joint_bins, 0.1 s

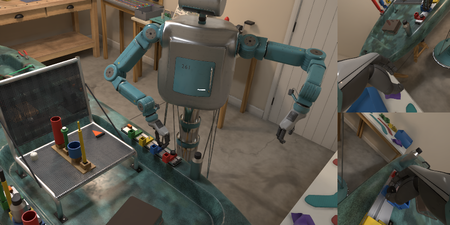R joints 17 41 -56 113 38 -49 -5, 317 -103 32, 0 0 -100, 50 87 0, 20, tips 15 29 124, 24 63 125, 7 65 125. L joints 54 88 -58 104 96 -68 -26, 364 459 248, -24 20 -95, -73 61 31, 40, tips 15 -19 124, 24 -74 125, 6 -74 126. Torso joints 467. Base. Camera 1553 144 1066, -82 -15 -55, -22 97 6

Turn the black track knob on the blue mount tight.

109 113 141 134 88 111 166 49 128 123 129 128 130 129 128 130 129 128 128 128 128 128 128 128 106 128 128 128 128 128 128 128 128 128 128 128 128 128
